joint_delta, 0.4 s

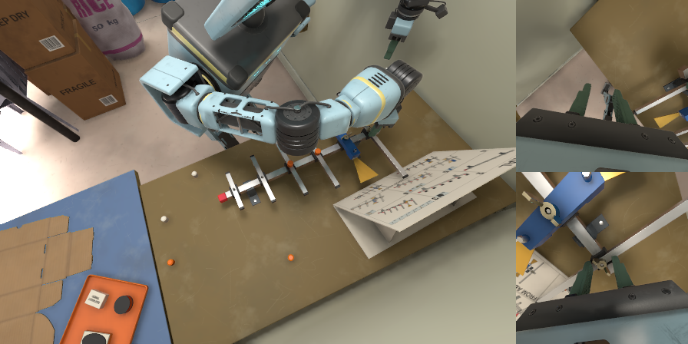R joints 130 -5 -100 67 -77 84 34, 525 89 106, 0 0 -100, -60 80 0, 36. L joints 145 67 -99 115 -76 98 58, 442 341 192, 0 0 -100, 17 -99 0, 40. Torso joints 360. Base. Camera 539 -465 779, -31 28 -91, 80 59 -9

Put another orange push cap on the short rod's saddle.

R505502503502503505500500
